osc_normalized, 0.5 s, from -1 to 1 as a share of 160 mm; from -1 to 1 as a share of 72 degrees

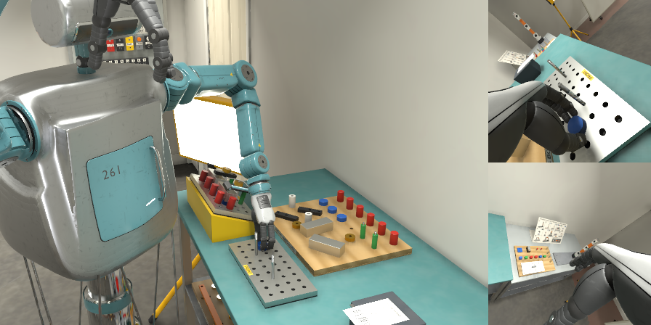R 452 -281 661, 0 0 -100, 100 0 0, 96, tips 15 -12 123, 21 106 124, 4 106 125. L 264 348 36, 0 0 -100, -80 61 0, 30, tips 16 -24 124, 24 -69 126, 7 -68 125. Base. Camera 896 -704 767, -51 78 -37, 84 54 -2

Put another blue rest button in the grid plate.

[0.000, 0.000, 0.000, 0.000, 0.000, 0.000, -1.00, 0.000, 0.000, 0.000, 0.000, 0.000, 0.000, 0.000, 0.000, 0.000, 0.071, 0.160, 0.212, 0.001, 0.000, 0.021, 0.22, -0.007, -0.003, 0.000, 0.000, 0.000, 0.000, 0.000, -0.011, 0.000, 0.000, 0.000, 0.000]
